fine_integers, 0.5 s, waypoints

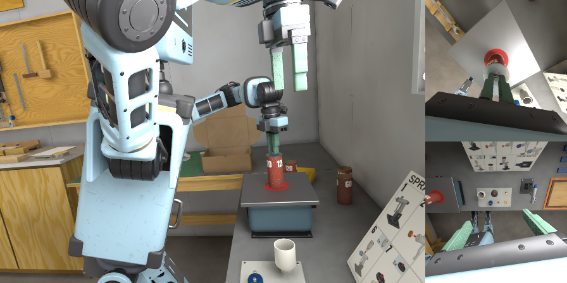R 357 -298 514, 0 0 -100, 0 -100 0, 110. L 427 112 273, 0 0 -100, 48 -88 0, 12. Base. Camera 194 -794 531, 2 98 -21, 99 -5 -12
35745,-29819,51402,-31406,1,-24,11000,42694,11177,27265,-30406,-7809,25,1184,0,0,0

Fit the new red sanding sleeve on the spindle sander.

35766,-29859,51411,-31403,2,-29,11000,42682,11186,27260,-29748,10002,-3,0,-13,-7,2
